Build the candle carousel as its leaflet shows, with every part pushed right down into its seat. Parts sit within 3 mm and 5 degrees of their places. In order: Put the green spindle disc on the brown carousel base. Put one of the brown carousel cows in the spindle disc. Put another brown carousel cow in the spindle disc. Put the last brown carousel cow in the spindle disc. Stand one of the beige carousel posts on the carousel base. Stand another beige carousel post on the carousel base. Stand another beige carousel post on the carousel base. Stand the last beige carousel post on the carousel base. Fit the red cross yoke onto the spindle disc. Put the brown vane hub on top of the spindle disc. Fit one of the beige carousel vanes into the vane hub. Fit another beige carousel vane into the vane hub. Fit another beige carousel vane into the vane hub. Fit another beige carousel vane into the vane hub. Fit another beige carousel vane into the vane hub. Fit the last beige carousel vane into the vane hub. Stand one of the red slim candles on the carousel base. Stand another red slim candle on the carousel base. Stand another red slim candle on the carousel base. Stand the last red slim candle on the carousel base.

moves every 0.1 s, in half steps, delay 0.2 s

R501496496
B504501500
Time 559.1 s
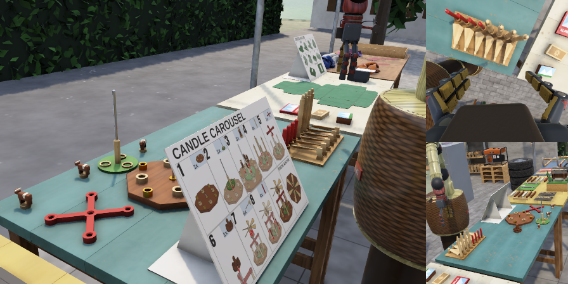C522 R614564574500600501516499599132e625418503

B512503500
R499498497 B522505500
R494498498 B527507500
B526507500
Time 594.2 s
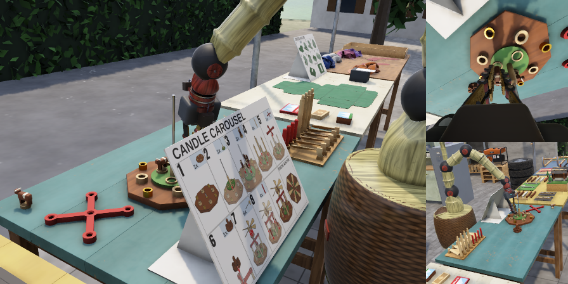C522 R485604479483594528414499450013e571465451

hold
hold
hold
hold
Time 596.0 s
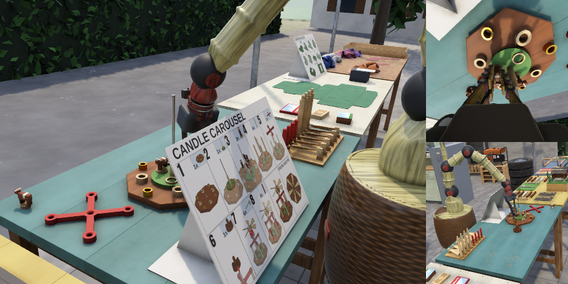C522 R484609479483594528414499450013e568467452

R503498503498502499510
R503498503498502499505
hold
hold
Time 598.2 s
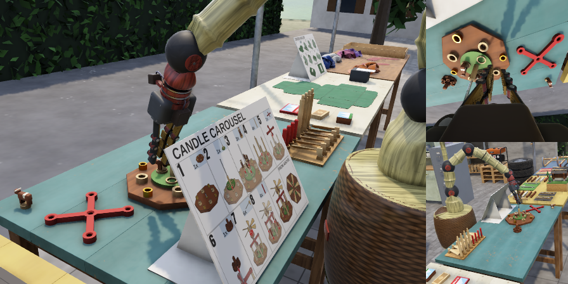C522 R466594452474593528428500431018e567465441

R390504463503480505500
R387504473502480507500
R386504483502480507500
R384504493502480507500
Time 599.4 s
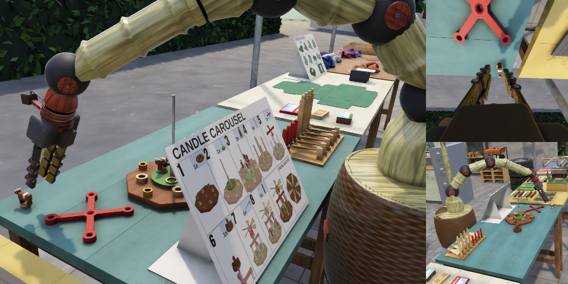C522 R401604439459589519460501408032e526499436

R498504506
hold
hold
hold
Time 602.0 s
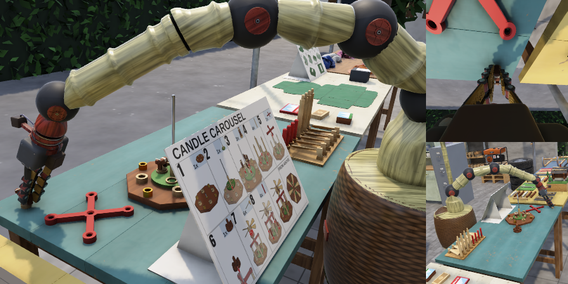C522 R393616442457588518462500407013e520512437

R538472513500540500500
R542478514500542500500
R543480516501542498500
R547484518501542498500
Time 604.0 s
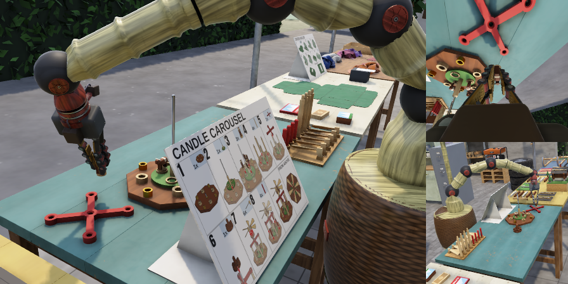C522 R433600454508589546402499518013e526500434

R546488513500542500500
R547488516498540499500
R547488516498540499500
R547490516500542500500
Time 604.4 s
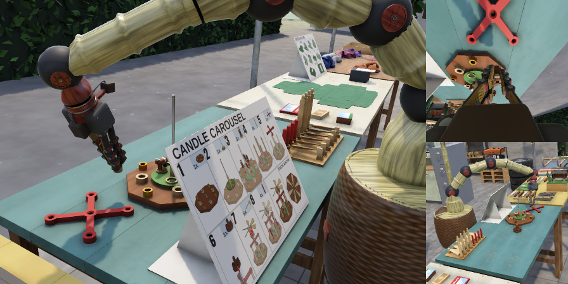C522 R442599457521588542411500545013e526499437

R546492515500542500500
R546490515500542500500
R546492513498540499500
R547492516500540500500
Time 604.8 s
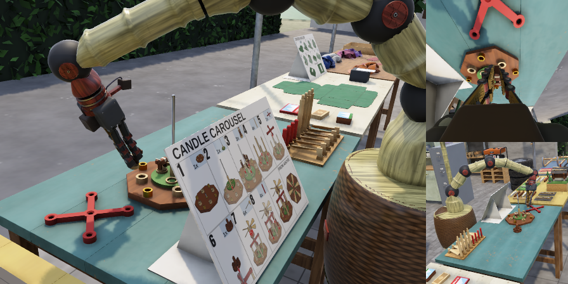C522 R451597460531589534427500569013e527497441

R547494516501542498500
R545496517501542498500
R545504517498542499500
R542508518498540499500
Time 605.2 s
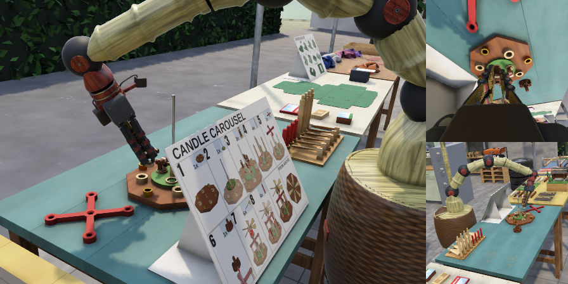C522 R460597463540589523450499587013e530493446

R536516518500540500500
R530524516500540500500
R525528513500536500500
R522526509500530500500
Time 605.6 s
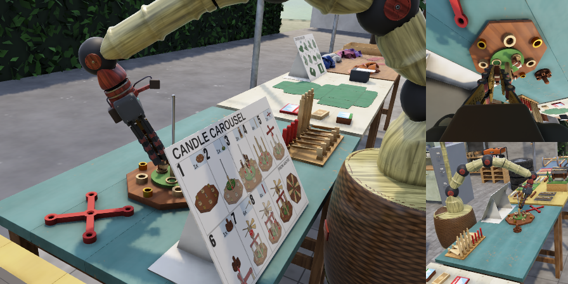C522 R468599466545589511477500597013e532492452

R515514505500518500500
R508502503499508502500
hold
hold
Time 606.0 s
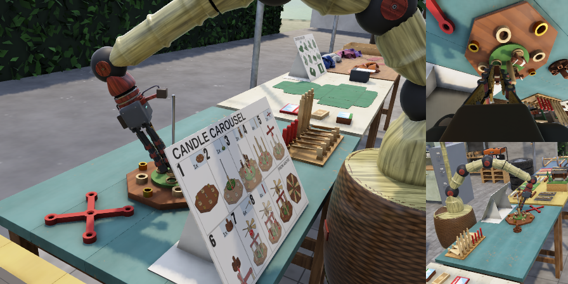C522 R471605468547588501498500600013e532493456

hold
hold
hold
R502498501
hold
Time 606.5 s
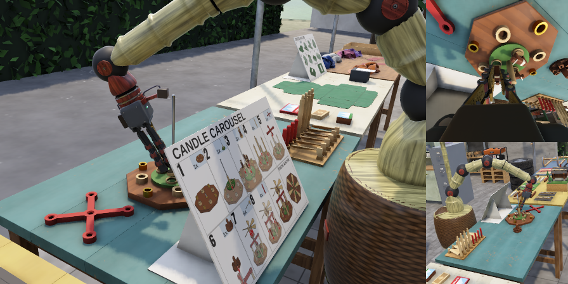C522 R471604468546589500498500600013e532493457

Re497534501
Re497532501
hold
Re496528501
hold
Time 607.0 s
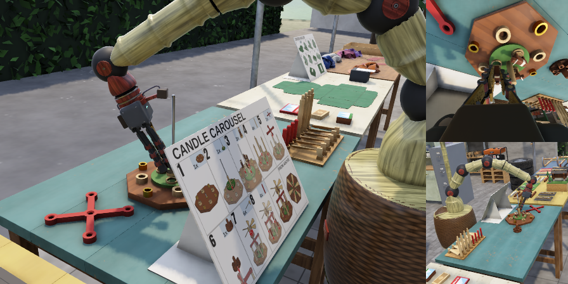C522 R471605468546589500498500600013e532493456

hold
R506504502501502498500
R506510502
R506512502
R504508501
R504508501
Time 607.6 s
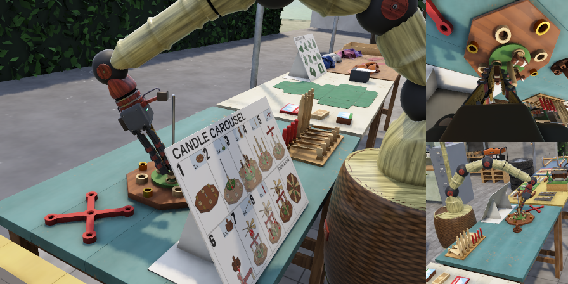C522 R472606468547588500499500600013e532494457

R504508501
R502506501500502500500
R502504501500504500500
R501506503
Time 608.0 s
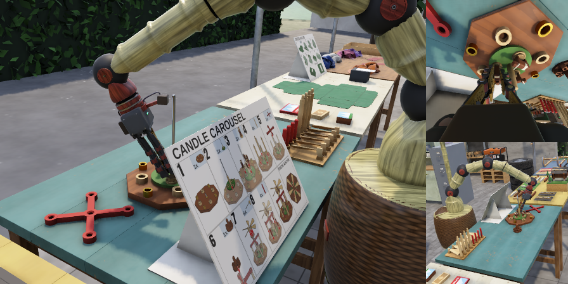C522 R472608468547588500499500600013e531496457

R501506503
hold
hold
R504500501500500500510
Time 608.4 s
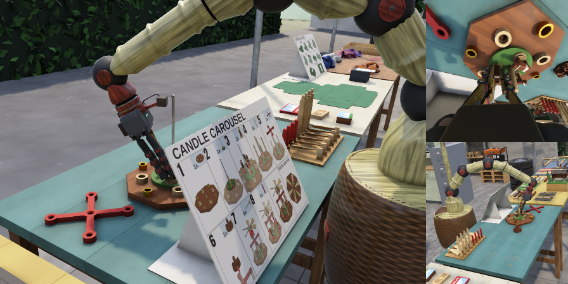C522 R471610468547588499501500600013e530497457

R504498501500500500505
hold
hold
hold
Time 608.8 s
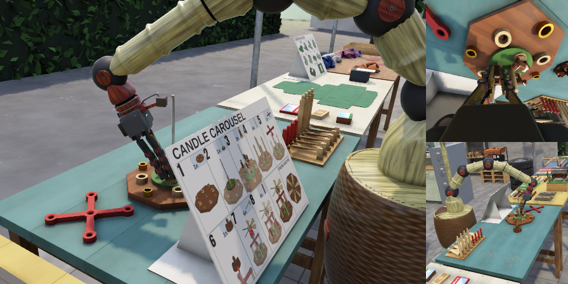C522 R471610468547588499501500600013e530497457

hold
Re503524499
hold
hold
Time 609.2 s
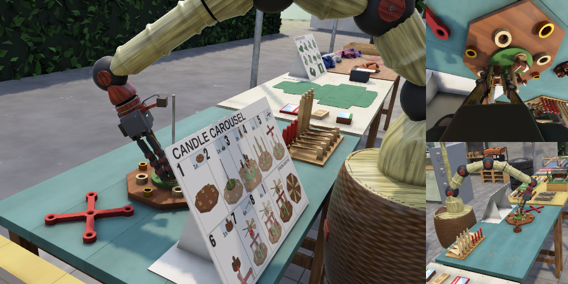C522 R472610468547588499501500600018e530497457

hold
R493482502
R483462501
R470442496
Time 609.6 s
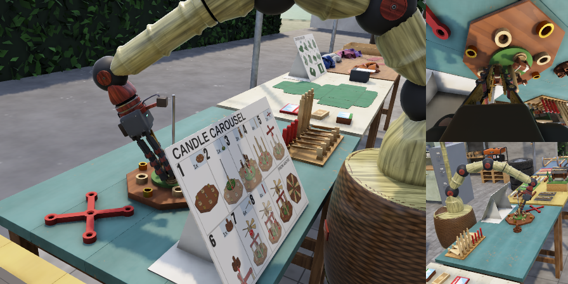C522 R472610468547588499501500600018e531498457

R465438486
R463452467
R469476448
R484504440
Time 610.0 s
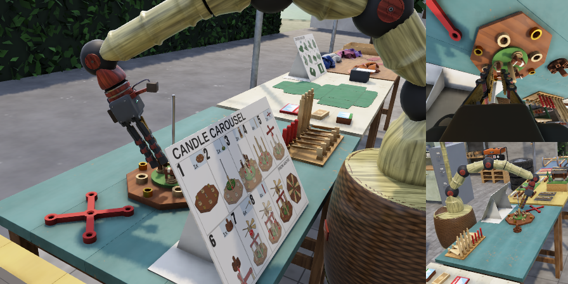C522 R465599466547588499501500600018e530497456

R497522446
R503526459
R505520472
R504508487
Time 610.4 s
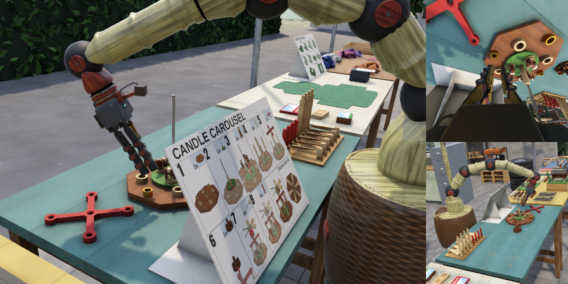C522 R462601454548588500501500600018e527499451

Re497520497
R504498501
hold
hold
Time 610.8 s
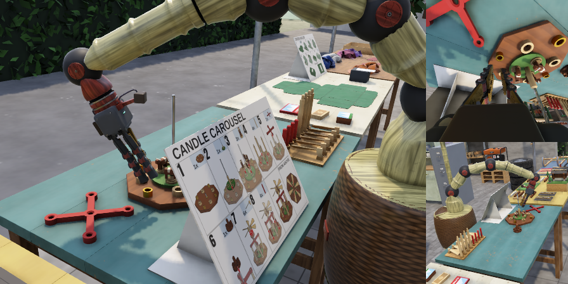C522 R462603451547588499501500600018e527501449

R502492501
R502480501e491502501
R504464501e494486500
R503450503e494476500
R503454503e491478501
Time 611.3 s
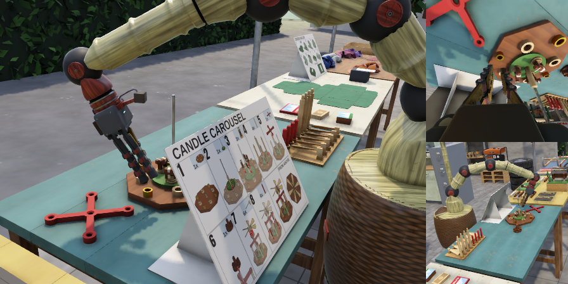C522 R462602451547588499501500600018e527500449

R501462503e489482501
R502468501e489484501
R502466501e491484501
R504466501e492484499
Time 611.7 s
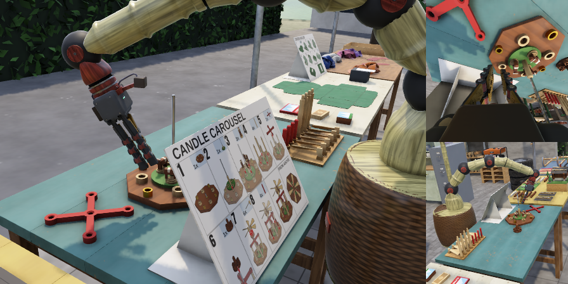C522 R462594451547588499501500600018e527493449

R504466501e491484501
R504466501e491484501
R504468501e489486501
R504468501e489486501
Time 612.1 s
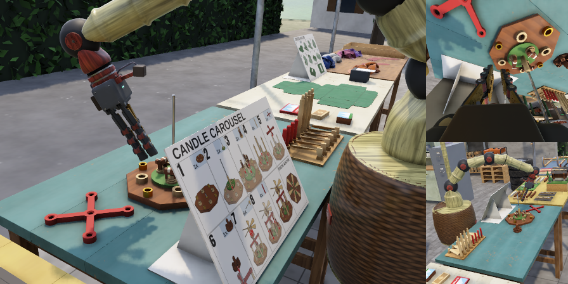C522 R462587451547588499501500600018e527486449

R504468501e489486501
R503468503e489486501
R503478503e489492501
Re487502500
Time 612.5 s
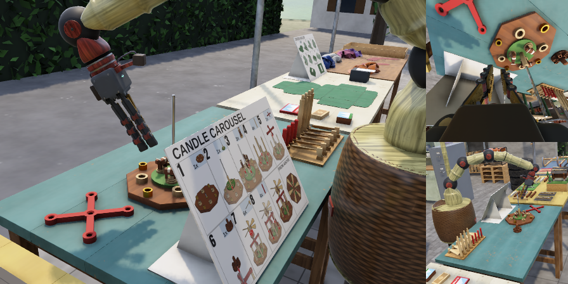C522 R462582451547588499501500600018e527480449

hold
hold
hold
hold
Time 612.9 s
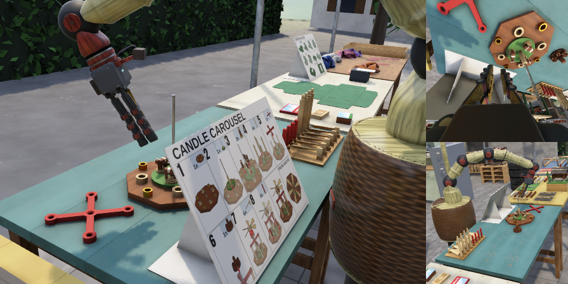C522 R462579451547588499501500600018e527477449

R504494501 B501501500
B504510500
B509525500
B515539500
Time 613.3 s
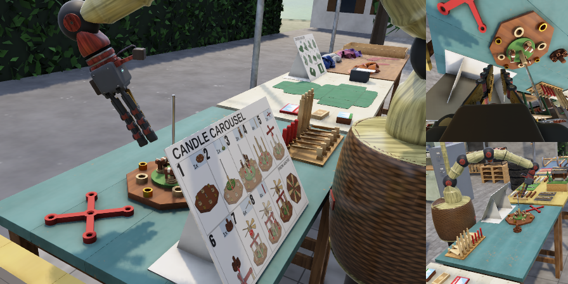C522 R462579451547588499501500600018e527477449

B519546500
R499498491502500501500 B519546500
B515539500
B510525500
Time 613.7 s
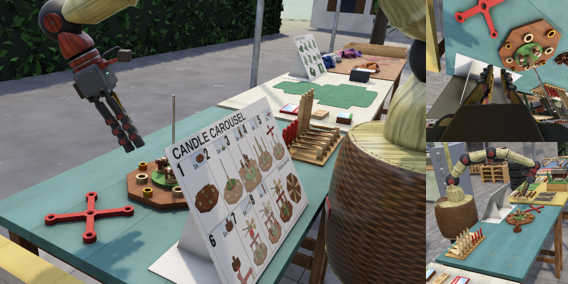C522 R454579439547588499501500600018e519478436

hold
hold
hold
hold
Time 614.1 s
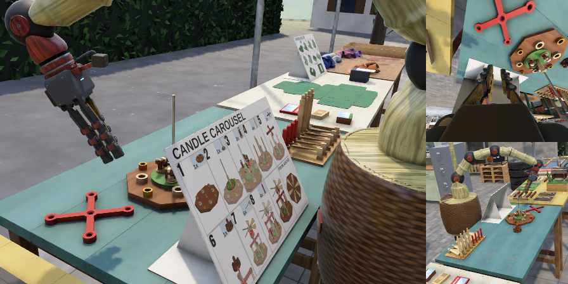C522 R448579428547588500501499600018e514476427

hold
hold
hold
hold
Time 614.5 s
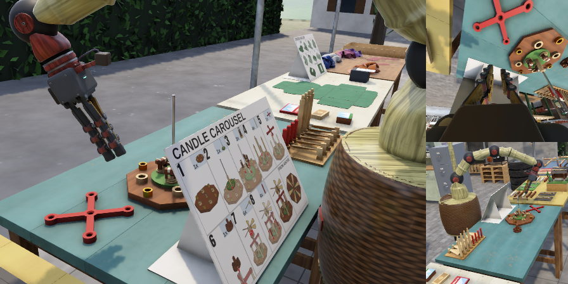C522 R448579429547588499501500600018e514477426

R522494522500498506500
R539494540501496511500
R561490563500494519500
R572490575498492525500
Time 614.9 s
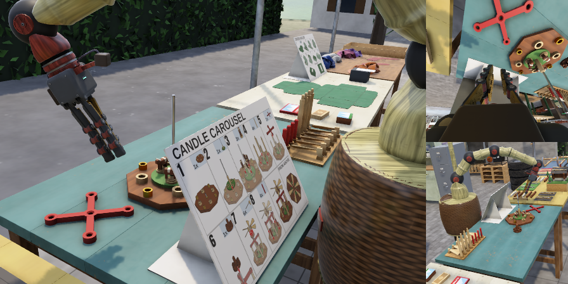C522 R449579430546589500501500600018e515475427

R580488583497490527500
R581488586498490525500
R579490585498490525500
R579492585499490523500
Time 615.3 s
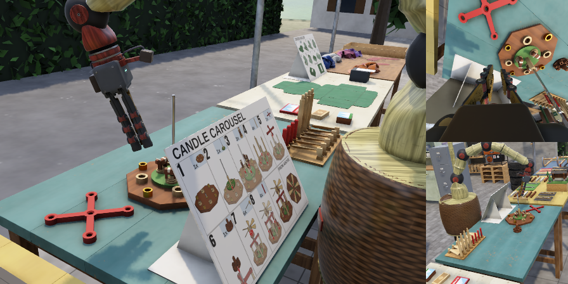C522 R463578444532595501496500600018e531459433

R581490586499490521500
R581490586500492519500
R581490586499492516500
R582490584498490512500
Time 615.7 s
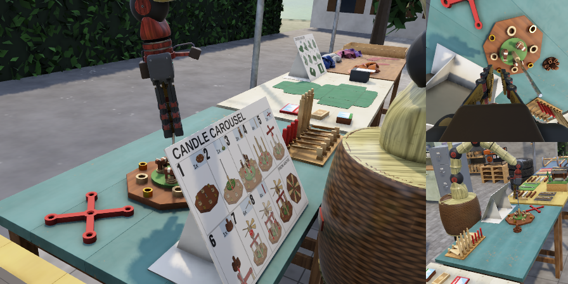C522 R478577462515599501489500599018e550447439

R582490584499490510500
R580490583499490508500
R582490584500492506500
R582490584501492504500
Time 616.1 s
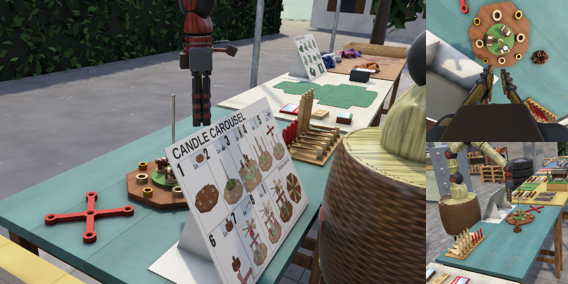C522 R494576479504600500482501598018e565441444

R582490584501492503500
R582490584501490498518
R582490584501490496500
R581492586501490496500
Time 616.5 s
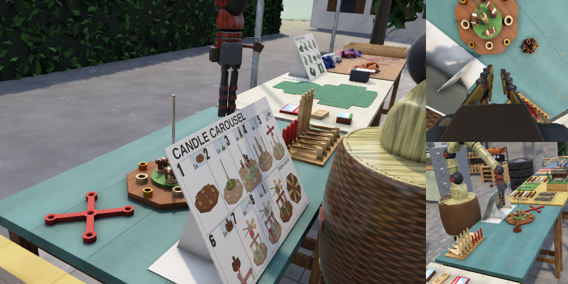C522 R511574497499600500477500597018e575438448

R582492584501492496500
R582490584503492497500
R582488584504492495500
R582488584504490495500
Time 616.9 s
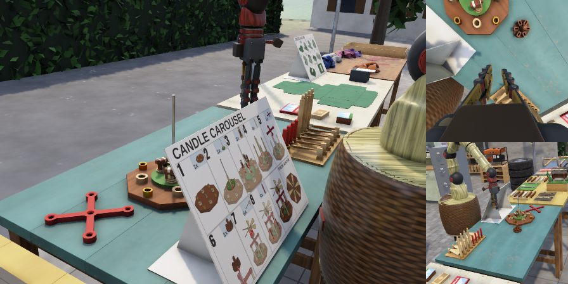C522 R527573515501600499470501595028e580437455

R580490583502490494500
R580492583502490494500
R582490584501492496500
R582490584503492497500
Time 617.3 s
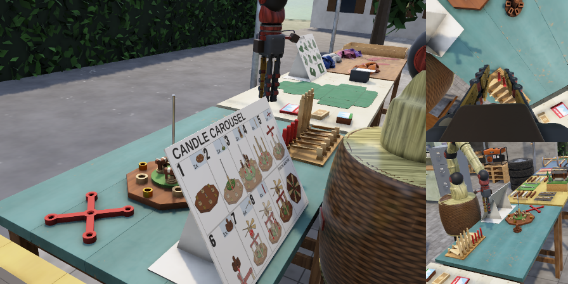C522 R543572532502600501464500593036e585438461

R582490584503492499500
R580492583503490499500
R581494586500490500500
R580496583499492502500
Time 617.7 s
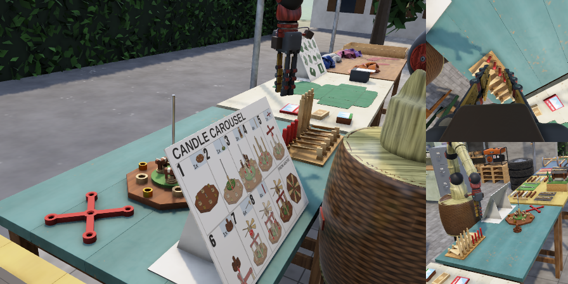C522 R560571550503600501458500591036e589440470

R572502576499492502500
R561506564499492502500
R544516544499494502500
R527522526
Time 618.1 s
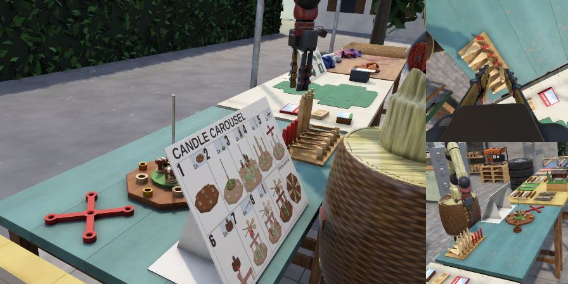C522 R575571567502600500452500588036e594444481

R512516508502500501500
hold
hold
hold
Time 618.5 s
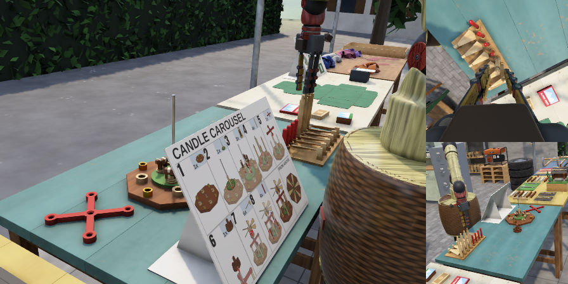C522 R582575574500600499450501587036e596448487

hold
hold
hold
R501496496
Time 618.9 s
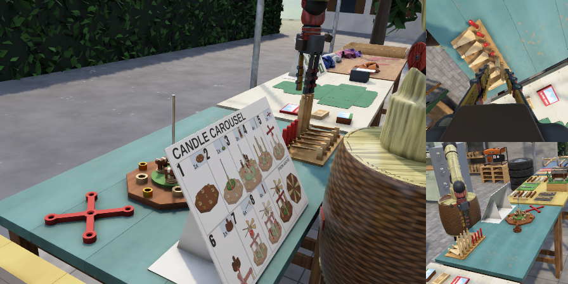C522 R582575573500600500450500587036e596448487

hold
hold
R501496496
hold
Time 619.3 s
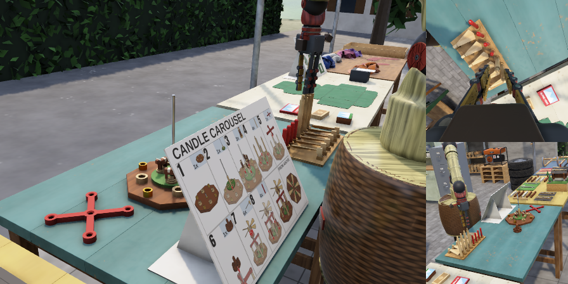C522 R582575573501600500450500587036e596448487

hold
R503520499
R504544501
R504564499501500503500
R503564499501500503464
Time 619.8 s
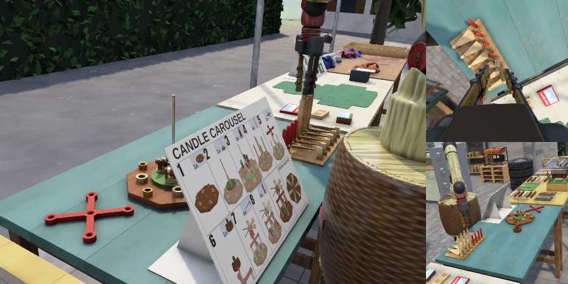C522 R582577573501600500450500587036e596448487

R501554496
R501538496
R501516498
hold
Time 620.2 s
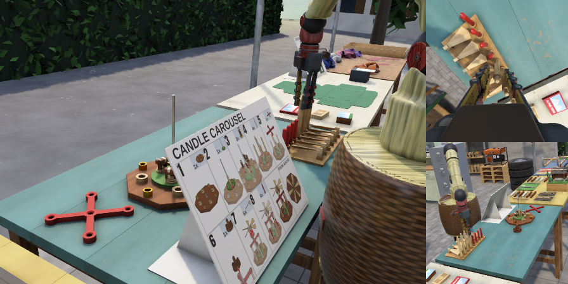C522 R582590574500600500450500587036e596455493

R503496497
hold
hold
hold
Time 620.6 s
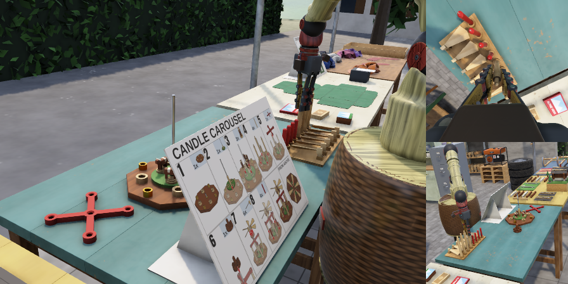C522 R582592574500600501450499587017e596456493

hold
hold
R501474498
R501446496
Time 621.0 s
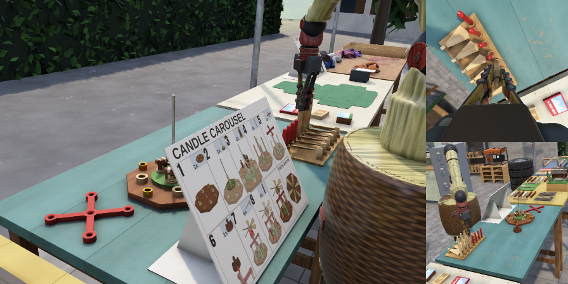C522 R582592574500600500450499587016e596456494

R496412492
R489396484
R474394470
R458406454
